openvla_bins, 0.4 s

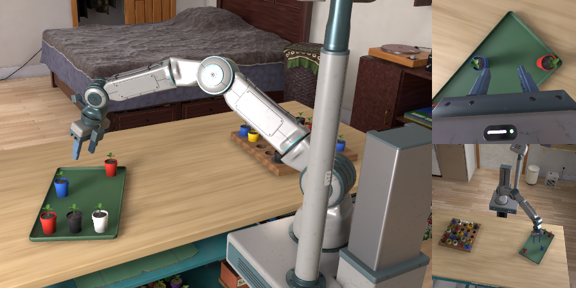R -404 24 1531, -34 75 56, 59 -30 75, 52. Base. Camera 779, 3 -92 -40

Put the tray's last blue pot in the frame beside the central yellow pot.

83 159 109 132 107 125 120 128 128 128
